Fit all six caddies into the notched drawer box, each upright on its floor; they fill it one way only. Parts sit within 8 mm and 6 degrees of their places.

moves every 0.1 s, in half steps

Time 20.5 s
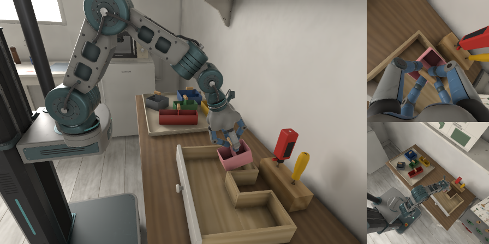C529 R546597397539591511520503402042t500470657i513500652m500532658r485500654e458502386

R512476503493502540500m498452468
R516480501493502540500m498452468
R520486502494502542500i476500484m497452468
R522492500495502540500m497452468
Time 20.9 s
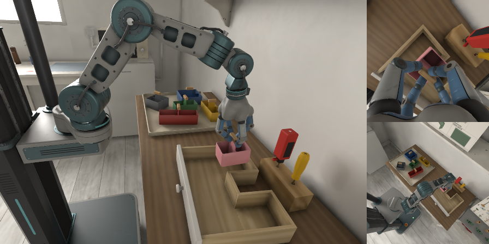C529 R548593397512599506518504402042t500470657i513500652m500532658r485500654e472507390

R526498500495502536500i476500485m497452468
R526502500495502532500m497452468
R524504500498500520500m497452468
R520504500499500508500m497452468
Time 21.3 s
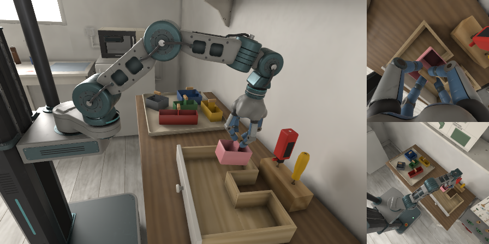C529 R553593397490599503516505401042t500470657i513500652m500532658r485500654e488517395

R512500499m497452468
R506500499i477500486m497452468
Rm497452468
Rm497452467r533500472
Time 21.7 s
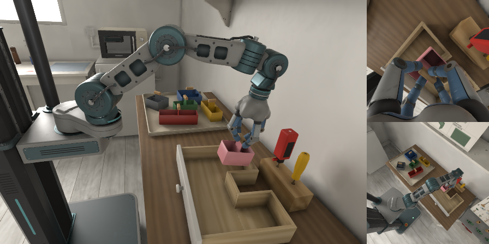C529 R554593396489599503516505401042t500470657i513500652m500532658r485500654e490519395

Rm497452467
Rm497452467
Rm497452467
R500502502500500498500i478500487m497452467
R500508502499500492500m497452467r534500472
R498510502499502486500m497452467e471484489
